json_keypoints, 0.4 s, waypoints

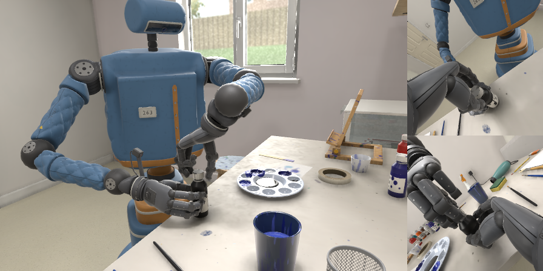R 569 8 63, 0 97 -22, 100 0 0, 35, tips 16 18 124, 26 70 125, 6 71 125, -15 69 121. L 566 15 123, 0 0 -100, 77 64 -1, 42, tips 17 -17 123, 26 -76 125, 6 -75 124, -13 -40 66. Camera 1199 -170 404, -92 30 -27, 32 95 -4
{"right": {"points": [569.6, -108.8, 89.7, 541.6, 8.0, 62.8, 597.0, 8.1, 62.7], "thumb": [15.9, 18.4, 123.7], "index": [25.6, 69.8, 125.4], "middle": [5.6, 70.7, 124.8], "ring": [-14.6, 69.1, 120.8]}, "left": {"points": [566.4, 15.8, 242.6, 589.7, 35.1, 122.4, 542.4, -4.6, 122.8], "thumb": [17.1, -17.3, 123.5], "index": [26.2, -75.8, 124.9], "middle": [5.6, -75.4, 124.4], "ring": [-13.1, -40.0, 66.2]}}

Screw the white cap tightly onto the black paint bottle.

{"right": {"points": [569.9, -108.9, 89.1, 549.4, 8.0, 62.0, 590.0, 8.1, 62.0], "thumb": [17.6, 48.4, 115.8], "index": [23.6, 51.1, 120.3], "middle": [5.6, 60.8, 121.8], "ring": [-14.7, 66.3, 120.1]}, "left": {"points": [567.0, 15.9, 242.4, 588.0, 37.1, 122.2, 545.1, -6.1, 122.5], "thumb": [17.2, -17.9, 123.5], "index": [26.0, -75.7, 125.0], "middle": [5.6, -75.5, 124.3], "ring": [-13.3, -40.0, 65.7]}}
